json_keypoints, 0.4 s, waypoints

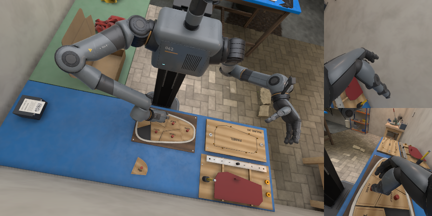R 292 -32 105, -39 6 -92, 8 100 3, 29, tips 17 24 124, 26 69 124, 6 69 125, -13 40 66. L 394 426 460, 85 -52 -11, -52 -85 2, 96, tips 17 13 122, 29 -106 123, 6 -107 125, -18 -107 121. Base. Camera 625 -86 992, -39 6 -92, -16 98 13
{"right": {"points": [338.4, -39.0, 215.9, 290.1, -56.7, 104.7, 293.8, -7.9, 106.1], "thumb": [17.0, 23.9, 123.8], "index": [25.6, 69.2, 124.4], "middle": [5.6, 69.5, 124.7], "ring": [-13.1, 40.3, 66.4]}, "left": {"points": [291.9, 488.7, 473.3, 363.2, 376.7, 461.4, 423.8, 475.7, 459.4], "thumb": [16.9, 12.6, 122.0], "index": [29.1, -106.0, 123.5], "middle": [5.6, -106.9, 124.6], "ring": [-18.0, -107.0, 121.0]}, "base": [0.0, 0.0, 0.000]}

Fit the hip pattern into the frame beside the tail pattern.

{"right": {"points": [431.7, -53.9, 195.0, 373.2, -66.9, 88.2, 396.8, -24.6, 81.3], "thumb": [17.0, 23.8, 123.9], "index": [25.9, 69.3, 124.4], "middle": [5.6, 68.9, 124.7], "ring": [-13.1, 40.3, 66.5]}, "left": {"points": [291.9, 488.9, 473.2, 363.2, 377.0, 461.3, 423.8, 475.9, 459.3]}}
